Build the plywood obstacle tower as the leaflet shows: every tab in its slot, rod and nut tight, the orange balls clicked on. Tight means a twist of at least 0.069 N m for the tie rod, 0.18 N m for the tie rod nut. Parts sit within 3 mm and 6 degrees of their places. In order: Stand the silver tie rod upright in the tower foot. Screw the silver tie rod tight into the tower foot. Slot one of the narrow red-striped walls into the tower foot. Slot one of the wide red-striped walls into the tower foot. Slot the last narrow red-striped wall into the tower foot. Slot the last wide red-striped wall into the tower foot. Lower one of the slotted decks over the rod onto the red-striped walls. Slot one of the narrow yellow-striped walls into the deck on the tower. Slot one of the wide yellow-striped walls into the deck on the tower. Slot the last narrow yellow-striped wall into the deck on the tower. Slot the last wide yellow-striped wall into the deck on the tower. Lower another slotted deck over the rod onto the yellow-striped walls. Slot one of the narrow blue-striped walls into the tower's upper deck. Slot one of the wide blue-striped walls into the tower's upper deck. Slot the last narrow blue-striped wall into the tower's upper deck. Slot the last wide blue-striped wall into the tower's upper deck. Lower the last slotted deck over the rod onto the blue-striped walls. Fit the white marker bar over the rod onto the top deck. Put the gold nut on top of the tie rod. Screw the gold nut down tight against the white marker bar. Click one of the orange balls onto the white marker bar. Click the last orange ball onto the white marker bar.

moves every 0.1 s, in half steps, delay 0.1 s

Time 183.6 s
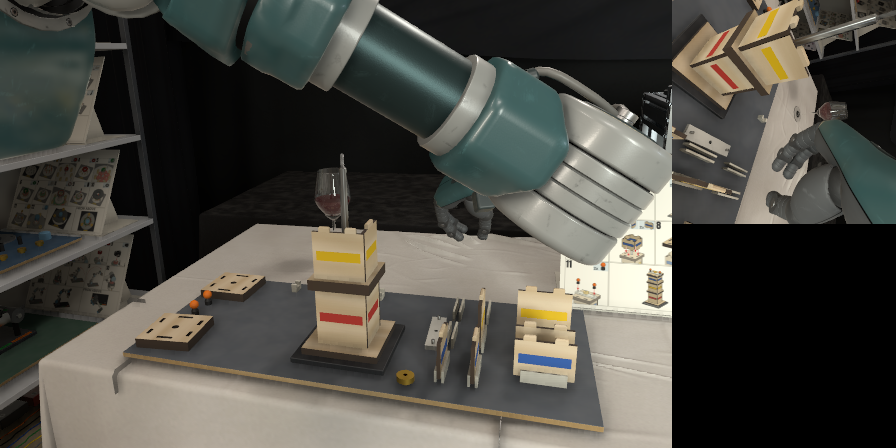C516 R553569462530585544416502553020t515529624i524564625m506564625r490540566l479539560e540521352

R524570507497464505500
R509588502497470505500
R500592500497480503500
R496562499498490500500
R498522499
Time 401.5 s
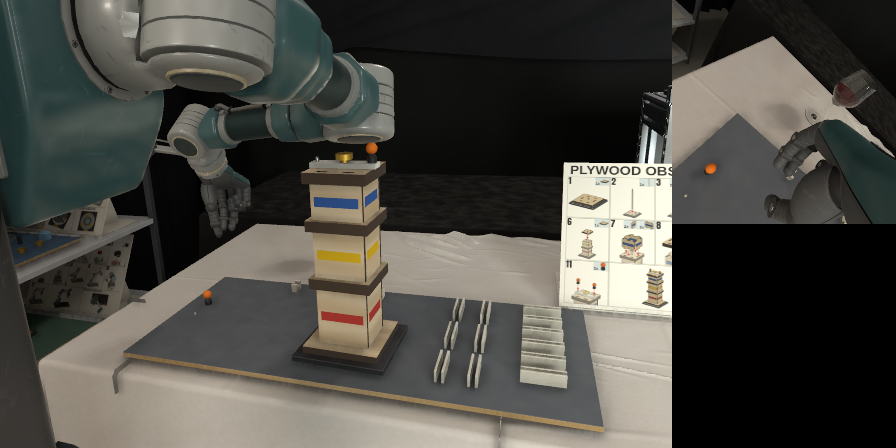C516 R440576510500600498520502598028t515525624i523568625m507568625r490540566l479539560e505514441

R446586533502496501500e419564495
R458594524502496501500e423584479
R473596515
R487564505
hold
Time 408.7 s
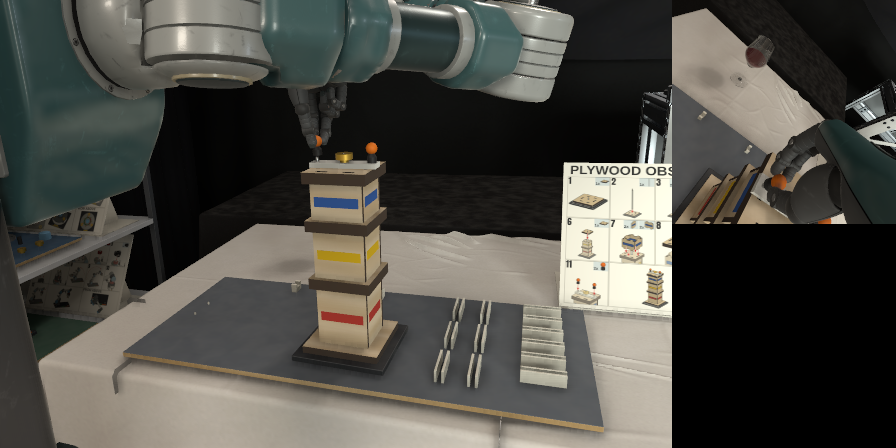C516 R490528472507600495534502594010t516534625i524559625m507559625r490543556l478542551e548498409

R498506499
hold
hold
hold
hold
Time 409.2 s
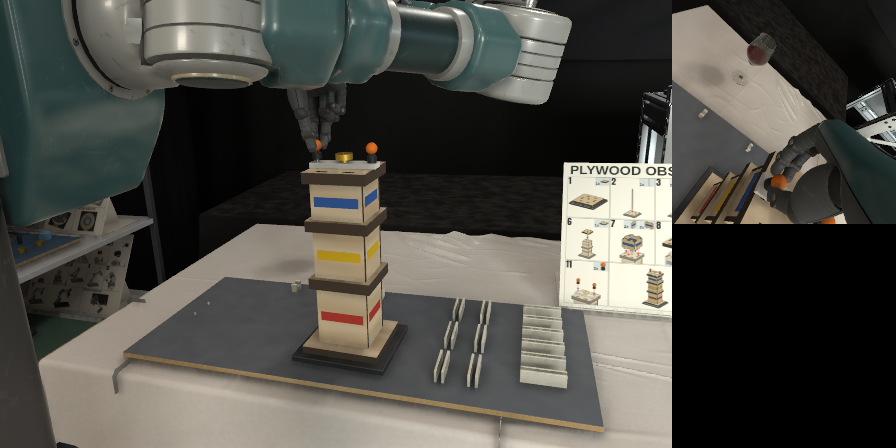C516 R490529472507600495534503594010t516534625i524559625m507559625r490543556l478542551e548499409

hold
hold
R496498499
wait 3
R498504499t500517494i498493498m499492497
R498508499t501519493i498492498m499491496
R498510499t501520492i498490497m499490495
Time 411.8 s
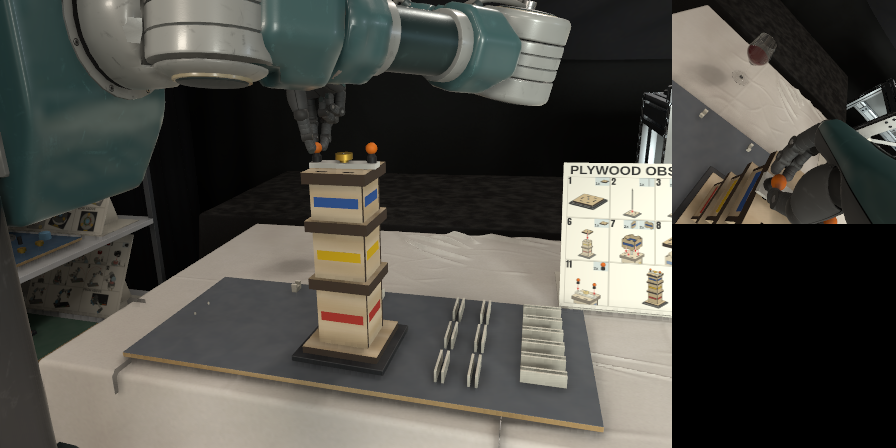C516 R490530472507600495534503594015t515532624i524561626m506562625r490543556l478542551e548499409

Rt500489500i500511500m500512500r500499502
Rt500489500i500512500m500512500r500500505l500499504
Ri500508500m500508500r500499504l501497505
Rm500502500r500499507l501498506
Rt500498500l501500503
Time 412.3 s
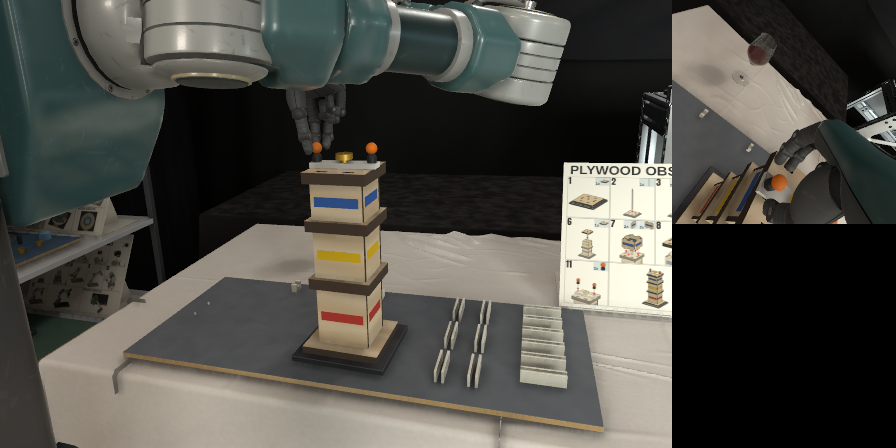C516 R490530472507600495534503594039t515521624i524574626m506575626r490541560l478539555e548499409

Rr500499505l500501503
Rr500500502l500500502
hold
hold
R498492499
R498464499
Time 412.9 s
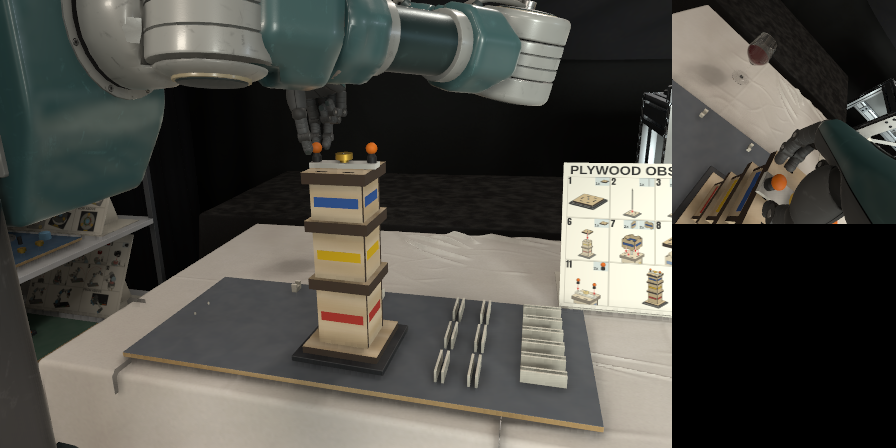C516 R490530472507600495534503594040t515519624i524574626m506574626r490541566l478539559e548499409

R503432495
R520426481e516458480
R543436463e534450445
R563452446e545458413
R574466437e541474396
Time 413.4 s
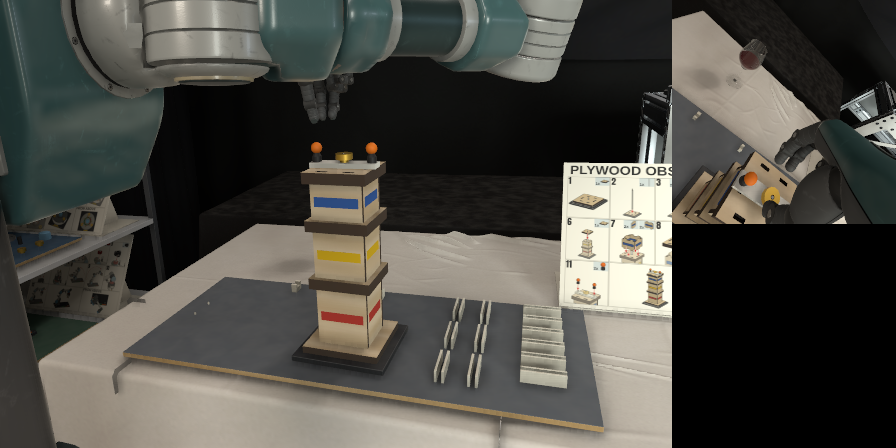C516 R495516468507600495534502594040t515519624i524574626m506574626r490541566l478539559e551491405

R575472435
R576476437
R576474437
R570476440
R542484461
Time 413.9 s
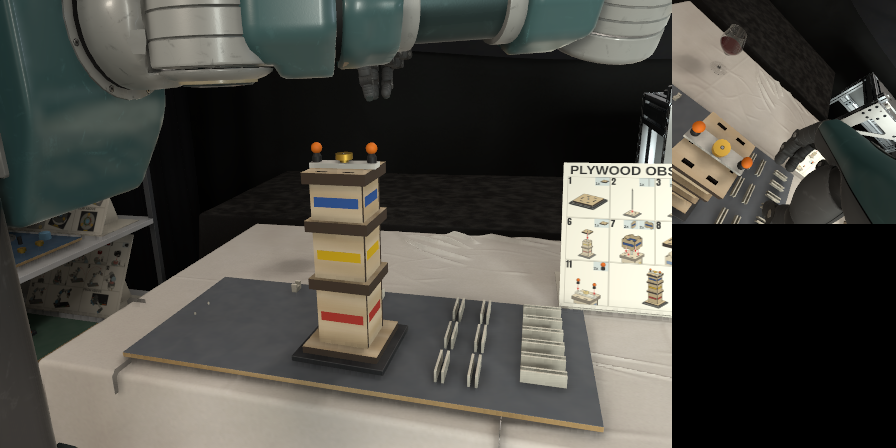C516 R517508450507600495534502594040t515519624i524574626m506574626r490541566l478539559e560487371

R513494487
hold
hold
hold
hold
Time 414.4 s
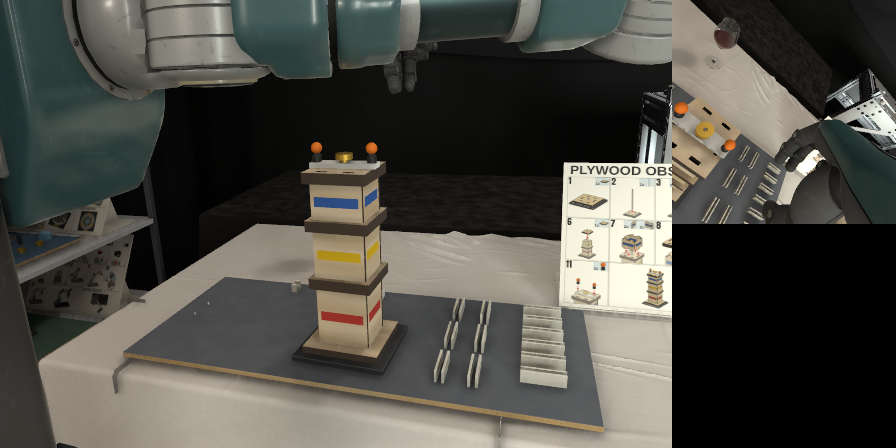C516 R521507448508600495534503594040t515519624i524574626m506574626r490541566l478539559e560487368

R499498494
hold
hold
hold
hold
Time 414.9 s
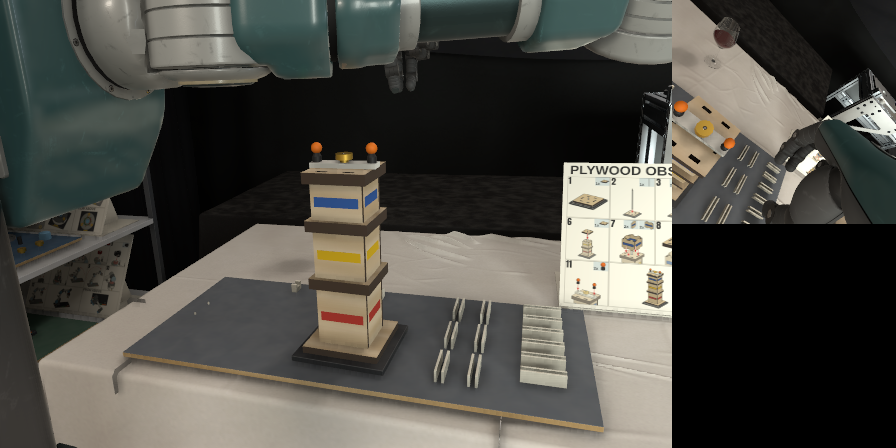C516 R522507447508600495534503594040t515519624i524574626m506574626r490541566l478539559e560487367

hold
hold
hold
hold
hold
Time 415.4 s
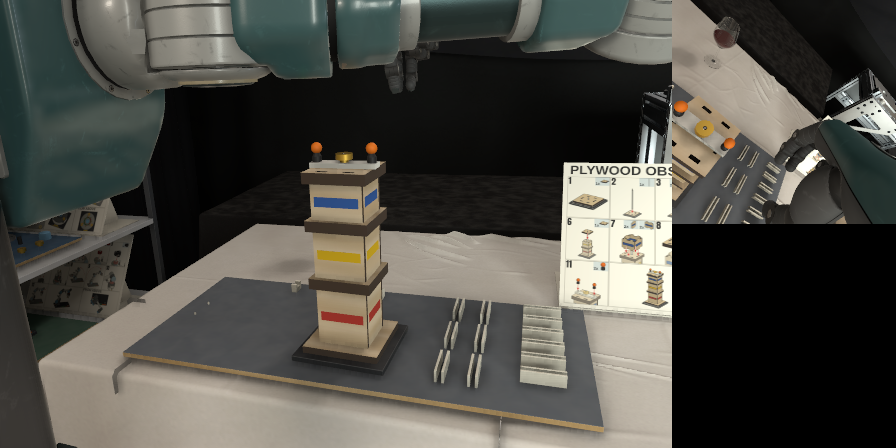C516 R522507447508600495534503594040t515519624i524574626m506574626r490541566l478539559e560487367

hold
hold
hold
hold
hold
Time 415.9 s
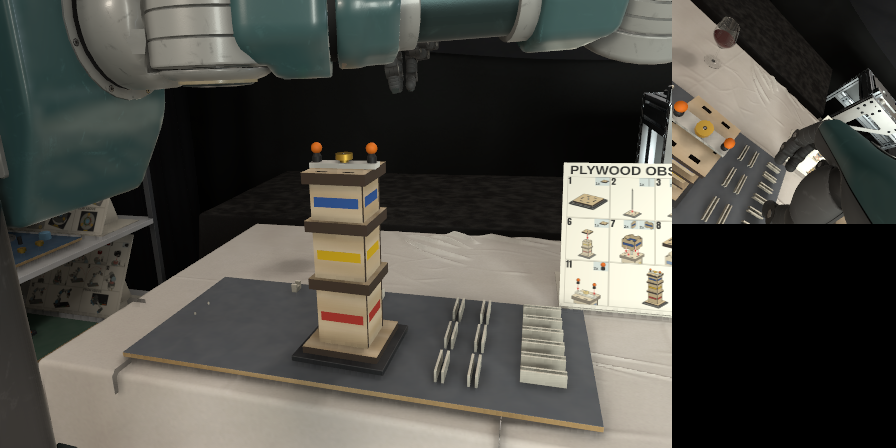C516 R522507447508600495534503594040t515519624i524574626m506574626r490541566l478539559e560487367

done
